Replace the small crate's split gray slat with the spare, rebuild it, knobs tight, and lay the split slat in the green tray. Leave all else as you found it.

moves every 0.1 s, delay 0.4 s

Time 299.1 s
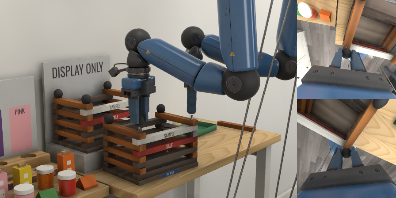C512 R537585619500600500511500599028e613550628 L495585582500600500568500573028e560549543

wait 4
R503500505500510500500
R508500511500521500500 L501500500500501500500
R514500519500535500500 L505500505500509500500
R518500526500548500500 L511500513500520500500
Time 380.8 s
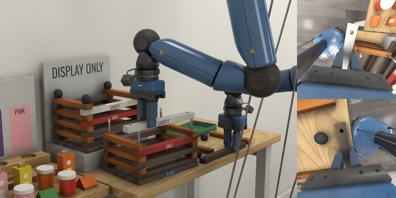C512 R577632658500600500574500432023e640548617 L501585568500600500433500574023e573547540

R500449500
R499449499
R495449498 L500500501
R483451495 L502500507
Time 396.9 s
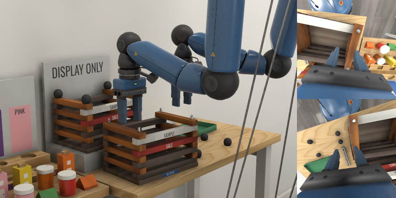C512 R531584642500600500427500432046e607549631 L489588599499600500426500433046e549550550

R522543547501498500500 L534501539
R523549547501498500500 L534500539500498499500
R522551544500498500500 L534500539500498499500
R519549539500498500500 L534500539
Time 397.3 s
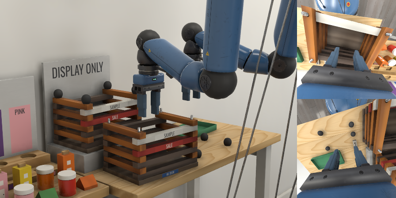C512 R541586663500600500428500430046e612549633 L504588616499600499428499431046e547550553

R515541532501498500500 L531502537501498500500
R512532525 L527506532
R508521516501499500500 L522518525500498499500
R504512509 L517531519
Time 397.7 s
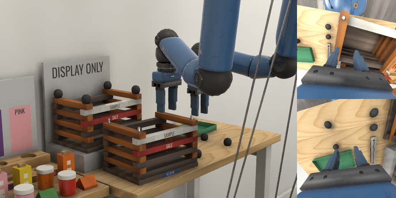C512 R551606683500600499430499428046e614550635 L519588633499600499430499429046e545549561

L511542512501499500500
R500501500501500500500 L506548507
R500500500 L502546502
L500540500
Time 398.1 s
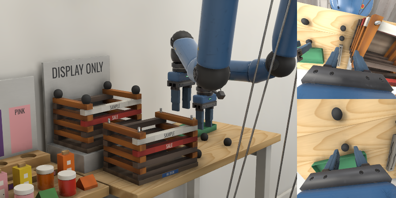C512 R556620695500600499432500427046e612549639 L531592647499600499432499427046e546548570

L499531500
L499520500
L500510500
L500504500
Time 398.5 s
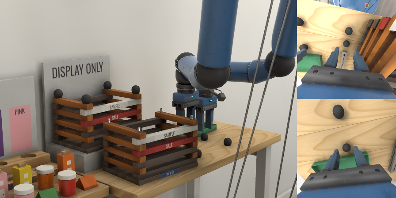C512 R557622695500600500432500426046e612549639 L534611651499600499433499426046e546547573

hold
hold
hold
R500503500 L500503500
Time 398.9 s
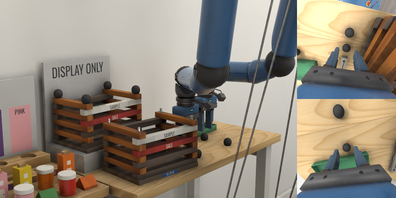C512 R557622696500600500432500426046e612549639 L534621651500600500432500426046e546547574

R500507500 L500507500
R500512500 L500512500
R500516500 L500516500
R500516500 L500516500
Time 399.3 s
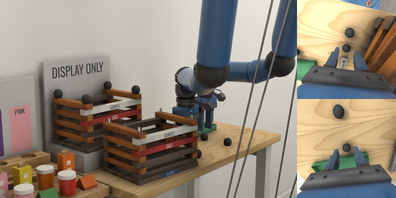C512 R557622695500600500432500426046e612549639 L534622651499600500432500426046e546547574

R500513500500500500460 L500513499500500500460
R500509500500500500460 L500508500500500500460
R500505500500500500460 L500504500500500500460
L501502500500500500463
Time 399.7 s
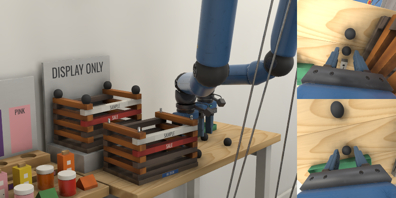C512 R557627695500600500432500426046e611549640 L534627651499600500432500426046e546546575

R500500500500500500460
R500500500500500500471
hold
hold
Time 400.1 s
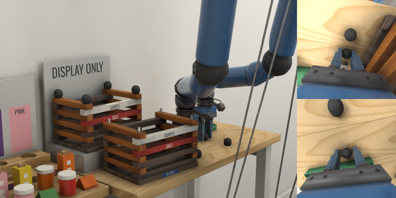C512 R557631696500600500432500426034e610548641 L534631651500600500432499426029e546546577

hold
L500493500
L500484500
L500470500
R501498500 L500458499
R501492500 L500451499
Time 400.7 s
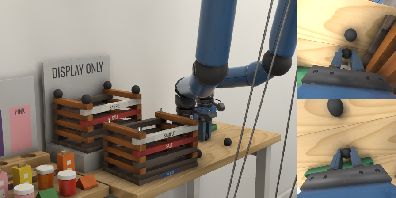C512 R557631696500600500432500426028e610548641 L534631651499600500432499426029e546546577

R499484499500498500500 L499448499500499500500
R495470495500490500500 L494448496500492500500
R490457489500480500500 L487449491499483500500
R482451480500465500500 L475453483499471499500
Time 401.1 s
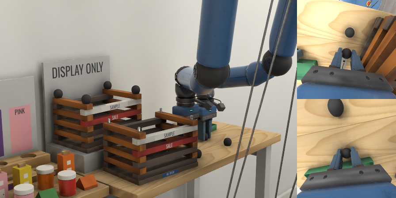C512 R557631696500600500432500426028e610548641 L534618651499600500432500426029e546547573

R475449472500452500500 L464460476499461500500
R470448467500446499500 L458472472499455500500
R468450465500444499500 L456483471500454500500
R468457465499444500500 L456492471500454500500
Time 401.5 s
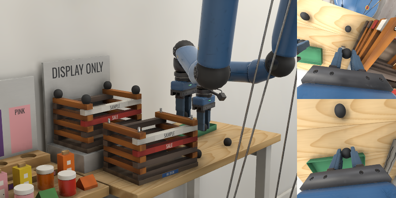C512 R555618693500600500444500417028e612549639 L531596649499600500442500418029e546547571

R469466465499444500500 L456498471499454500500
R468478466499443500500 L456500471499454501500
R468489466499444500500 L456500471499454501500
R469496466500445500500 L456500471500454500500
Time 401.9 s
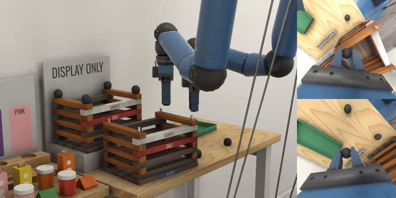C512 R543596680500600501519501402028e609549637 L514583638500600500502500400029e543548567

R470499466500444500500 L457500472500454500500
R473500469500444500500 L460500474499454501500
R477500474500446501500 L464500477499455501500
R482499480499452501500 L472502481500459501500
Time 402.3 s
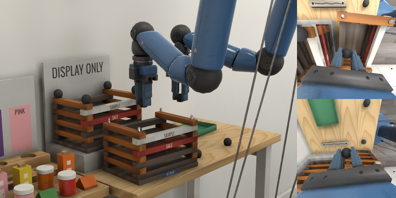C512 R529586665500600500587500450028e601547637 L495582625500600500567500425029e539548564

R487499485499460500500 L479505485500464501500
R492500491500474500500 L487506491499475500500
R496500496500487500500 L492506496500486500500
R499499499500495500500 L496504498500493501500
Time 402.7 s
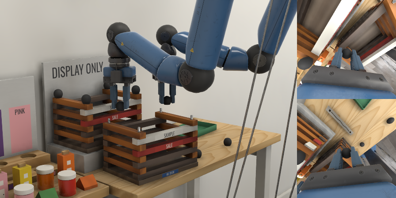C512 R517586651500600501595500531028e593545635 L477582614501600500599499486029e534548563

hold
hold
hold
R500501500 L501500500
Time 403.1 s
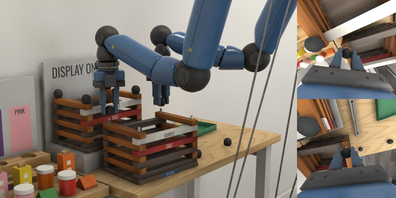C512 R513586647500600500574500568028e590544634 L470585609500600500597500526029e532547563

R500502500 L500501500
R500503500 L500503500
R500505500500499500500 L500505500
R500505500500494501500 L500505500500495500500
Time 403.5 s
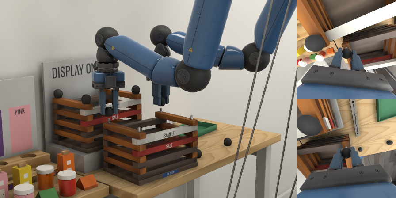C512 R513586647500600500573500569028e590544634 L470585609500600500596500528029e532547562

R500505500500488501500 L500505499500488500500
R500503500500480500500 L501504499500480500500
R500502500500474500500 L501502500500474500500
R500501500500477500500 L500501500500477500500
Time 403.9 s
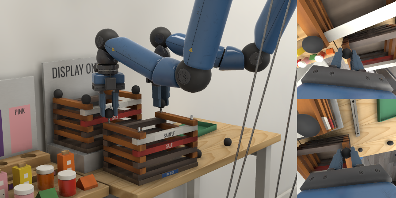C512 R512588647500600500572500570028e590544634 L470587609500600500596500529029e532548562

R500500500500485500500 L500500500500484500500
R500500500500493500500 L500500500500492500500
hold
L500499500
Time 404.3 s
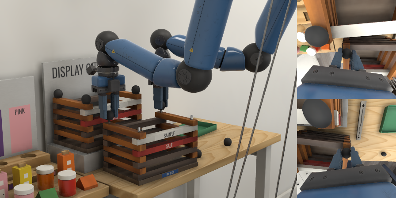C512 R512589647500600500546500589028e590544634 L470588609500600500582500557029e533548562

R500499499500500500500
hold
hold
R500502500500515500500 L500502500500515500500
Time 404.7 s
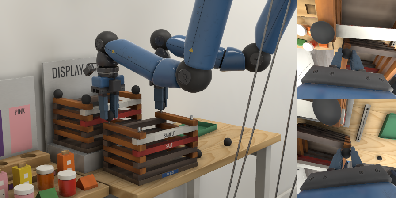C512 R512589647500600500537500593028e590544634 L470589609500600500575500566029e533548562

R500504500500531500500 L500504500500531500500
R501504500500544500500 L500504500500544500500
R501504500500553500500 L500504500500553500500
R501502500500557500500 L501502500500557500500
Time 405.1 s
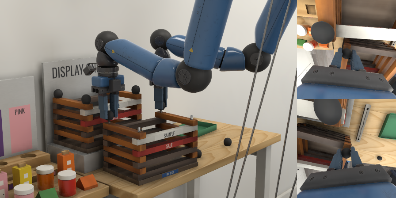C512 R512589647500600500540500592028e590544634 L470588609500600500578500563029e533548562

R500502500500558500500 L500502500500558500500
R500502500500558500500 L500502500500558500500
R500502500500559500500 L500502500500559500500
R500502500499558500500 L500502500500559500500
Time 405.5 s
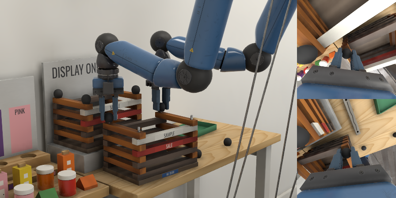C512 R512590647500600500590500544028e591544634 L470590609500600500600500497029e533548562

R500502500500558500500 L500502500500559500500
R500502500500559500500 L500502500500558500500
R500502500500559500500 L501502500500558500500
R500502500500558500500 L501502500500558500500
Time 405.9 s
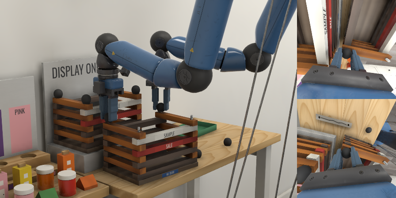C512 R512591647500600500591500458028e590544634 L470590609500600500561500421029e533548562

R500502500500558500500 L501502500500559500500
R500502500500559500500 L501502500500559500500
R500502500500559500500 L501502500500559500500
R500502500500558500500 L501502500500558500500
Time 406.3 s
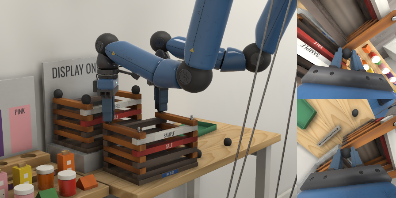C512 R513591647500600501535501406028e590544634 L470590609499600500488500401029e533548562

R500502500500558500500 L501502500499558500500
R500502500500559500500 L501502500499558500500
R500502500500559500500 L501502500500559500500
R500502500500558500500 L501502500500559500500
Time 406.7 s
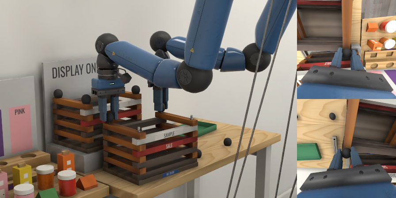C512 R513591647500600500440501420028e590544634 L470590609499600501410500457029e533548562

R500502500500558500500 L501502500500558500500
R500502500500558500500 L501502500500558500500
R500502500500559500500 L501502500500559500500
R500502500500559500500 L501502500500559500500
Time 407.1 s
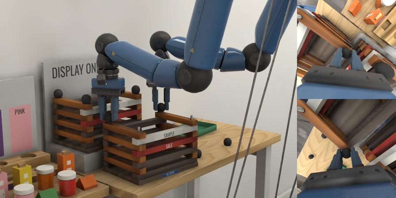C512 R512591647500600500400500496028e590544634 L470590609500600500410500543029e533548562

R500502500500557500500 L501502500500557500500
R500502500500548500500 L501502500500548500500
R500502500500536500510 L500502500500536500510
R500502500500515500500 L500502500500515500509
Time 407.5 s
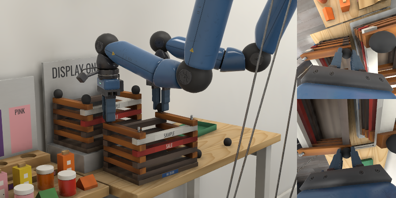C512 R512591647500600500434500575028e590544634 L470590609500600500476500597029e533548562

R500502500500493500500 L501502500500493500500
R500502500500473500500 L501502500500473500500
R500501500500458500500 L501502500500458500500
R500500500500449500500 L500500500500449500500
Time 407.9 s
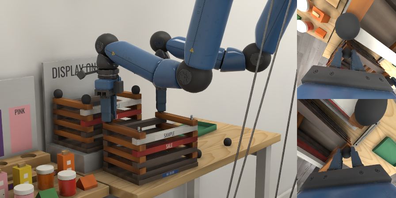C512 R512591647500600500491500600028e590544634 L470590609500600500538500592029e533548562

R501499500500444500500 L500499500500444500500
R501499500500442500500 L500499500500441500500
R500499500500441500500 L500500500500441500500
R500500500500441500500 L500500500500441500500
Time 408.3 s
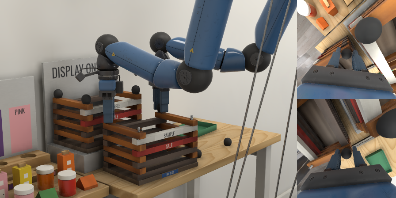C512 R512591647500600500456500590038e590544634 L470591609500600500503500600038e533548562

R500500500500441500500 L500500499500441500500
R500500500500441500500 L500500499500441500500
R500499500500441500500 L500500500500442500500
R500499500500441500500 L501500500500442500500
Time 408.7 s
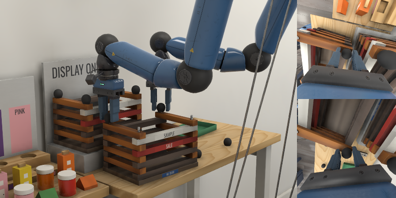C512 R513591647500600500401500513038e590544634 L470591609500600500418500557038e533548562

R500499500500442500500 L501500500500441500500
R500500500500441500500 L500500500500441500500
R500500500500441500500 L500500500500441500500
R500500500500441500500 L500499500500441500500
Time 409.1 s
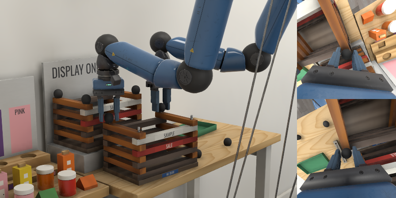C512 R512591647500600500428500431038e590544634 L470591609500600500404500472038e533548562

R500499500500441500500 L500499500500441500500
R500499500500442500500 L500500500500441500500
R500499500500442500500 L500500500500442500500
R501500500500441500500 L500500500500442500500
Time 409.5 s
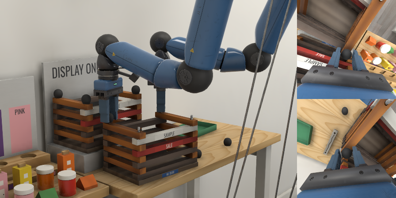C512 R512591647500600500509500400038e590544634 L470591609500600500462500408038e533548562

R501500500500441500500 L500500500500441500500
R500500500500441500500 L500500500500441500500
R500499500500441501500 L500499500500441500500
R500499500500441501500 L501499500500441500500
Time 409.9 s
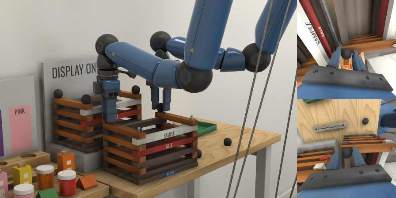C512 R512591647500600500583500445038e590544634 L470591609500600500548500412038e533548562

R500500500501443500500 L501500500500442500500
R500500499501447500500 L500500500500446500500
R500499499500452500462 L500500499500453500462
R500499500500466500500 L500500500500467500500
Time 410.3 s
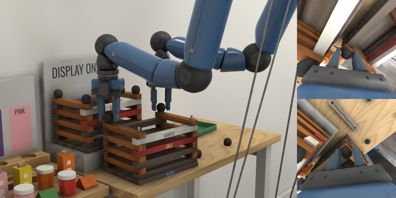C512 R512591647500600500595501531038e591544634 L470591609500600500599500483038e533548562

R500500500500480500500 L500500500500480500500
R500500500500491500500 L500499500500491500500
hold
hold
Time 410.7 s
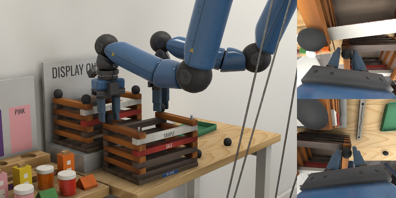C512 R512591647500600500553500585038e590544634 L470591609501600500586500550038e533548562

hold
hold
hold
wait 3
R500500500500515500500 L501499500500514500500
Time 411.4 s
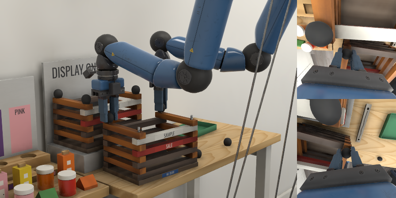C512 R512591647500600500537500593029e590544634 L470591609501600500576499565029e533548562

R500500500500531500500 L501499500500531500500
R500500500500544500500 L501499500500545500500
R500500500500553500500 L501499500500554500500
R500500500500558500500 L501499500500557500500
R500500500500559500500 L501499500500558500500
R500500500500559500500 L501499500500559500500
